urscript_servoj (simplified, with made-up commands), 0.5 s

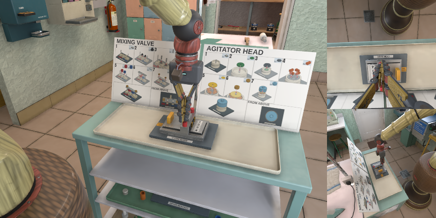R joints 20 -11 73 65 0 52 -30, 530 -179 103, 0 0 -100, -18 98 0, 0. Torso joints 245. Camera -83 -461 494, 76 44 -48, 50 -86 -1
servoj([0.3457, -0.1931, 1.2825, 1.1393, 0.0010, 0.9089, -0.5229])
rq_move(255)
set_torso([0.245])

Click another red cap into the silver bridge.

servoj([0.3454, -0.1833, 1.2876, 1.1370, 0.0011, 0.8967, -0.5228])
